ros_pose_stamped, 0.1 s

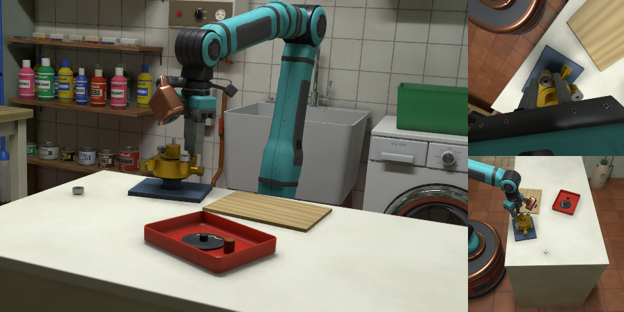R 480 10 102, 0 -1 -100, 41 91 -1, 30. Camera 1495 763 351, -83 -52 -21, -54 84 6
pose: {position: {x: 0.4803, y: 0.0096, z: 0.1015}, orientation: {x: 0.210, y: 0.978, z: -0.003, w: 0.001}}
gripper: {position: 0.0302}

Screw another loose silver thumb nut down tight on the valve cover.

pose: {position: {x: 0.4803, y: 0.0101, z: 0.1016}, orientation: {x: -0.076, y: 0.997, z: -0.002, w: 0.001}}
